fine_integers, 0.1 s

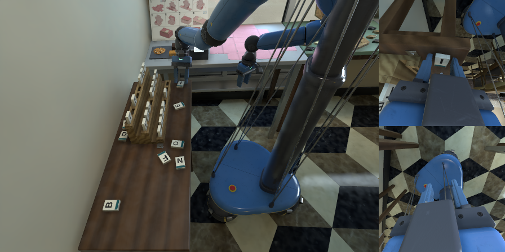R 186 -205 804, 7 1 -100, -48 -87 -4, 44. L 469 -20 868, -11 49 -87, -97 -23 0, 44. Base. Camera 26 763 1489, 32 -60 -73, -91 -42 -5
18584,-20468,80437,-30146,7790,-1023,4368,46903,-2015,86787,-21597,17161,5812,4370,0,0,0

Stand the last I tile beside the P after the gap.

18576,-20445,80444,-30146,7791,-1022,4368,46904,-2004,86788,-21603,17163,5801,1570,-6,12,1
